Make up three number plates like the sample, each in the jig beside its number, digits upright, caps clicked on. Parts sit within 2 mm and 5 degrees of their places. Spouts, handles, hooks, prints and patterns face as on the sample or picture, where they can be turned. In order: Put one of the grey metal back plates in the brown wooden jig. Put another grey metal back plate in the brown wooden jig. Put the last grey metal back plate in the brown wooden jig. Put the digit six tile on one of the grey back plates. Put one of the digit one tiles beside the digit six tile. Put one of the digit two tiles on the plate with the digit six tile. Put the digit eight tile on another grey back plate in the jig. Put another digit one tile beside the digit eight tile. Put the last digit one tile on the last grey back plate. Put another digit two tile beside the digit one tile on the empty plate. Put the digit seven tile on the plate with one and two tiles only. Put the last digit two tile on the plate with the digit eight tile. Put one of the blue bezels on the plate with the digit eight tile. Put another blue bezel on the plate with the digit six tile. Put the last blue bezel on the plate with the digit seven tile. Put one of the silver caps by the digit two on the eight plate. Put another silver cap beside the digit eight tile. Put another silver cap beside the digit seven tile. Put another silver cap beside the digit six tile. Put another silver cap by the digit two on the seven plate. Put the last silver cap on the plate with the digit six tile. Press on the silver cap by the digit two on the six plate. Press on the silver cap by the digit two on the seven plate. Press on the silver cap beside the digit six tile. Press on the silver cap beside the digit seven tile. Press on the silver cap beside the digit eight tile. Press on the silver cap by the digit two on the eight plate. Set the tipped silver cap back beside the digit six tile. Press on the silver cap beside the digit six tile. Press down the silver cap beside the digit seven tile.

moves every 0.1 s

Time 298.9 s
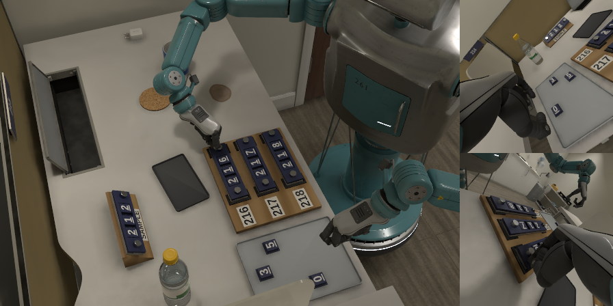C552 R494797486513599489574483434000t521544580i517547624m506544575e493735568 L568769396500600500595500532022t516479607i516427608m507456574e661739402

R509492501
R509488500i499504501
R506489499
R503491499i499504501
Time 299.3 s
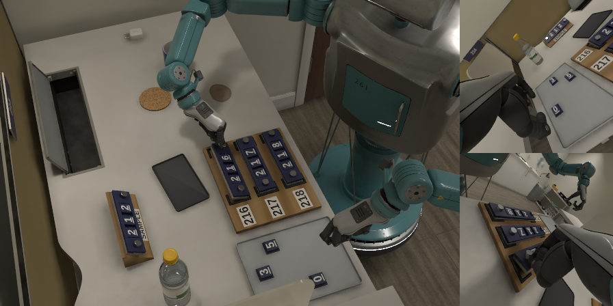C552 R497793486512599489574483434000t521544580i517546624m506544575e493733570 L568768396500600500595500532022t516479607i516427608m507456574e661739402

R504491501
R510491503i499503501
R522493507i500502501
R533496510i500501500
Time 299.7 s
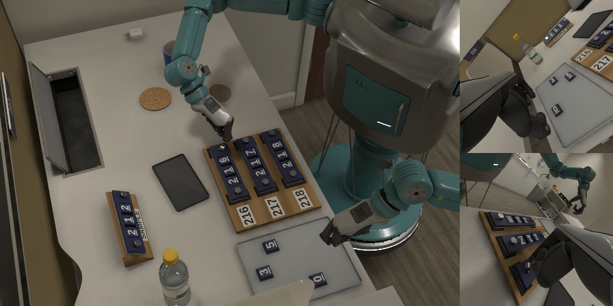C552 R503790488512599489574484434000t521544580i517549625m506544575e494732573 L568768396500600500595500532022t516479607i516427608m507456574e661739402

R535499511
R531501510
R522505507i500499500
R513507504i500498499
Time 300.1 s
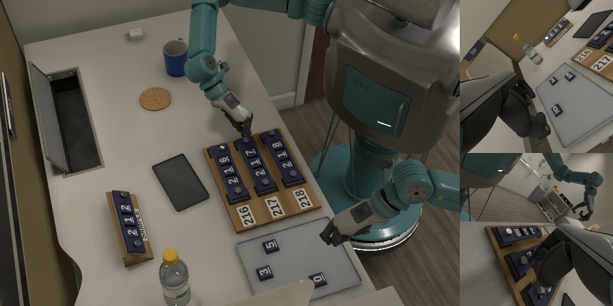C552 R515791492512599489574484434000t521544580i517548625m506544575e496732579 L568768396500600500595500532022t516479607i516427608m507456574e661739402

R505505502i500499500
hold
hold
hold
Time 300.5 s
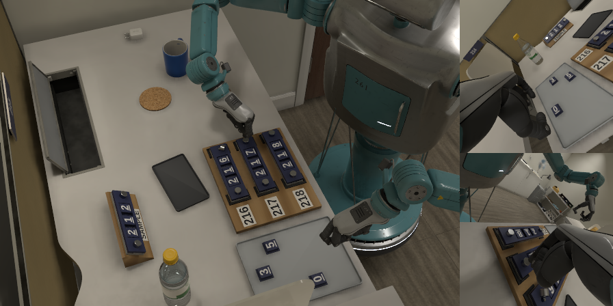C552 R516792492512599489574483434000t521544580i517547624m506544575e496732580 L568768396500600500595500532022t516479607i516427608m507456574e661739402

R500504500
R500507500499500499500e500499499
R499507500
R498506500
